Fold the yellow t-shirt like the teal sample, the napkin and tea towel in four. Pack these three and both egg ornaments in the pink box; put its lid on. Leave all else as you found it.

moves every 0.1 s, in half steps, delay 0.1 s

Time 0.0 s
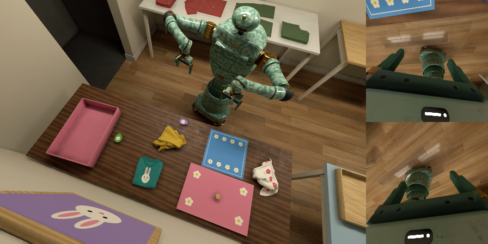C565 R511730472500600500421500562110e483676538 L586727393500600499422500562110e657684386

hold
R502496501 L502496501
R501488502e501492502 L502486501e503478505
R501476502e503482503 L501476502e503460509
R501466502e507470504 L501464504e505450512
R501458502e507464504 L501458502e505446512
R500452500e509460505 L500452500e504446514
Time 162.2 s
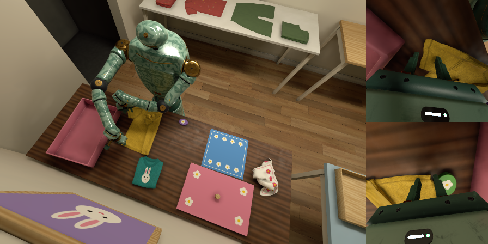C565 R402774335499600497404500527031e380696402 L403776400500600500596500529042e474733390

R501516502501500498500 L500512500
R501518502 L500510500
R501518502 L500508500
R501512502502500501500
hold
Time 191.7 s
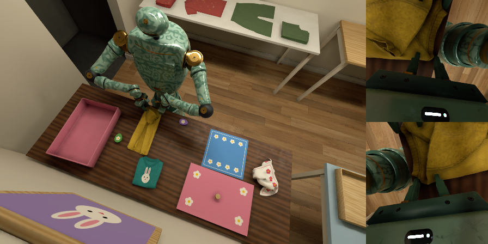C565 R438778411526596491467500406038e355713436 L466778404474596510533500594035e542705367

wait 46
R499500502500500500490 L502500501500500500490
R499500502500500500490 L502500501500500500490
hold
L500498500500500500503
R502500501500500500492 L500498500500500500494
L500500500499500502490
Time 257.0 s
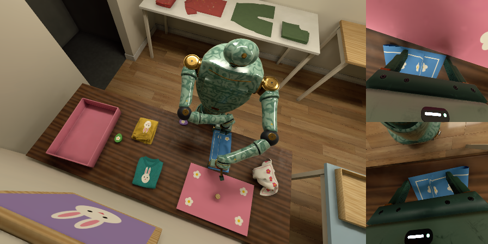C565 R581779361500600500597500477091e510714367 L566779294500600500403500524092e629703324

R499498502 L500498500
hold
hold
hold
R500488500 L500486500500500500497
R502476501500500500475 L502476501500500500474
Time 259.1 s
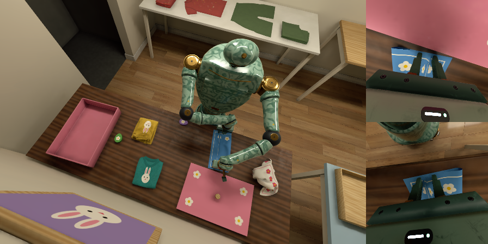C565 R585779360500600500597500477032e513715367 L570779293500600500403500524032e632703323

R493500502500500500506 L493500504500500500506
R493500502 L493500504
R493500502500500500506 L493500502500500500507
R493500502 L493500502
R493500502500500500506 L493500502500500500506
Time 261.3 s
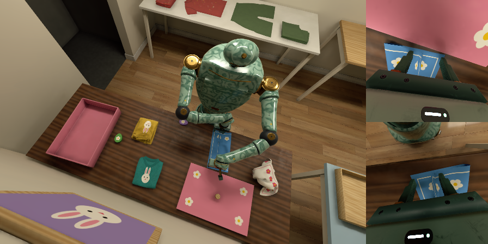C565 R579776361500600500597500477051e507713367 L564776295500600500403500524054e627702324

R508498500 L508498500
R509498499500500500483 L508500500500500500484
R508500500 L508498502
R508500500 L507500504
R504504499 L504504501
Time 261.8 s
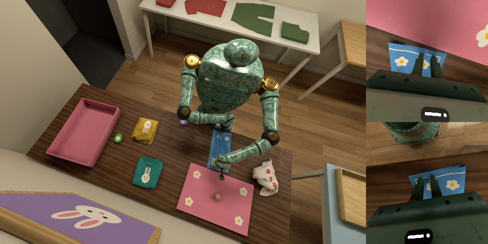C565 R581776361500600500597500477018e509713367 L566776295500600500403500524018e630701323

R502510501 L502510501
R499514502 L500512500e496500501
R499512502 L500510500
L499504502
R500502500
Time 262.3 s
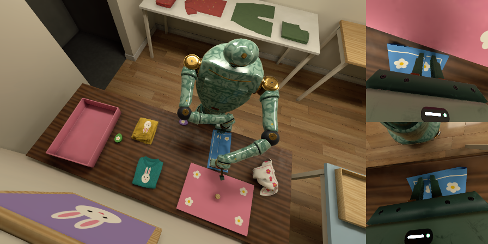C565 R582779361500600500597500477018e510714367 L566778295500600500403500524018e629702323

hold
L500500500
hold
R500498500500500500496 L500498500500500500495
R502498501 L502498501
R504500501500500500496 L504498501500500500493
R504500501 L504500499
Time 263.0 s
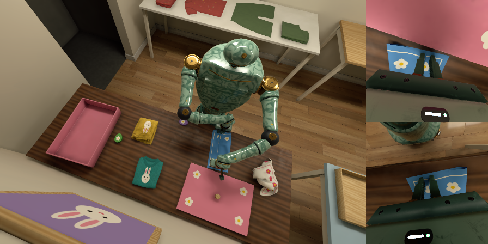C565 R582779361500600500597500477014e510714367 L566778295500600500403500524013e630702323

R504498499 L504500499
R504498499 L504498499
R504500499500500500490 L504498501500500500490
R506500502 L504498499
L504500499
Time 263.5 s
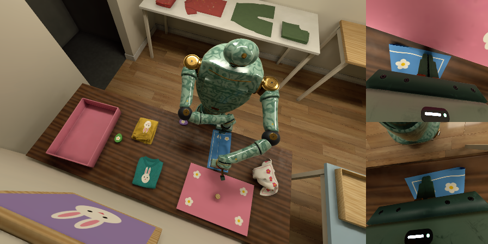C565 R583779361500600501597500477000e511715367 L568778295500600500403500524001e630702323

R502498501
hold
hold
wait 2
R500492500500500500510
R500486500500500500527
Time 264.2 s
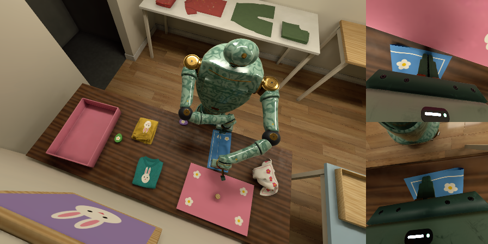C565 R583779361500600501597500477000e512714367 L568779294500600500403500524001e631702323

R498488499
R496496499
R499502498
R500508500
R499510502
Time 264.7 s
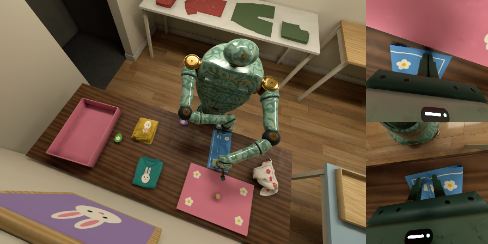C565 R583777360500600501597500477027e511713367 L568779294500600500403500524001e631702323

R499510502
hold
hold
hold
R500498500498500499495
hold
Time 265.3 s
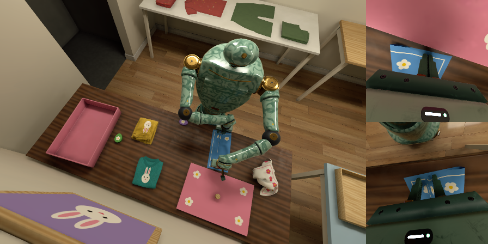C565 R583779360500600501597500477027e511715367 L568779294500600500403500524001e631702323

R500500500
R502500501
R502500501500500500494
hold
hold
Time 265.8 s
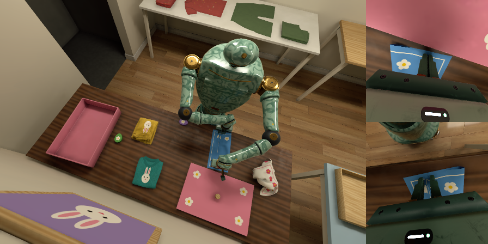C565 R583779360500600500597500477016e511715367 L568779294500600500403500524001e631702323

hold
R502498501500500500495
hold
R502498501499500502496
hold
R500500500500500500500
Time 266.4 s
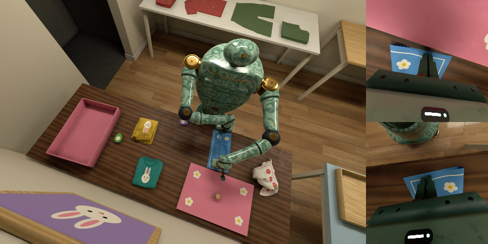C565 R583779360500600500597500477004e512714367 L568779294500600500403500524001e631702323

R500500500
R500500500500500500495
hold
hold
R502498501
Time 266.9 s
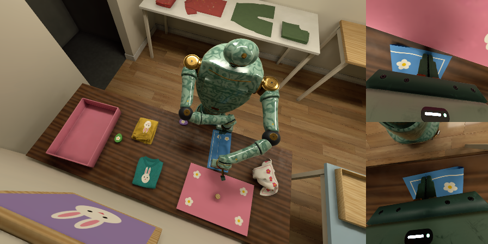C565 R583779360500600500597500477001e512714367 L568779294500600500403500524001e631702323

hold
hold
R499500502
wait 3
R500492500 L501492502
R499486502 L499486502
R499482502 L500482500
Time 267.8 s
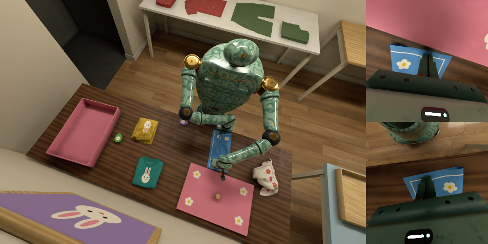C565 R583778360500600500597500477001e512714367 L568778295500600500403500524001e631702323

R499480502 L498482499
R499478502 L498478499
R499476504 L498474501
R496472505e495488496 L498472501
R497468503 L496470501
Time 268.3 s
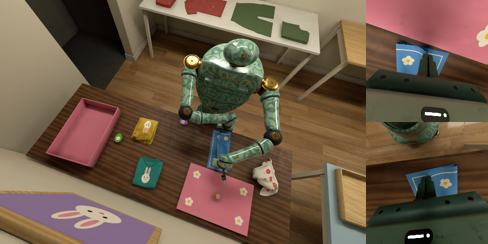C565 R583773360500600500597500477001e512710366 L568773294500600500403500524001e632699323

R496466505 L494466500
R496466505 L494464500
R497478503 L498478501
L498490501
hold
